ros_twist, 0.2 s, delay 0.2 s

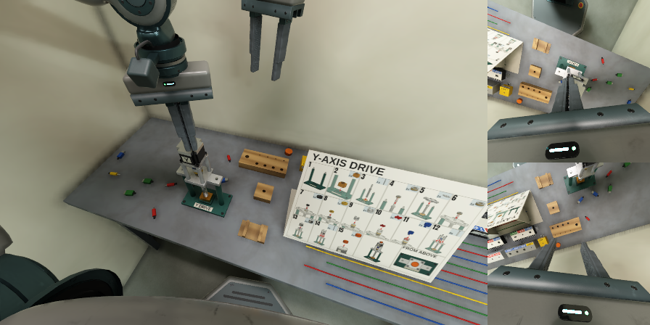R 625 32 1187, -1 0 -100, 57 82 0, 60. L 407 177 1108, -1 0 -100, -34 94 0, 3. Base. Head 9 50. Camera 132 13 1398, 63 10 -77, 15 -99 0

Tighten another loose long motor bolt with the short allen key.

right_twist: {linear: {x: -0.001, y: -0.002, z: 0.001}, angular: {x: 0.00, y: 0.00, z: 0.00}}
right_gripper: {position: 0.060}
left_twist: {linear: {x: 0.000, y: 0.000, z: -0.010}, angular: {x: 0.00, y: 0.00, z: 0.81}}
left_gripper: {position: 0.000}
cmd_vel: {linear: {x: 0.000, y: 0.000}, angular: {z: 0.00}}
head: {pan: 0.00, tilt: 0.00}
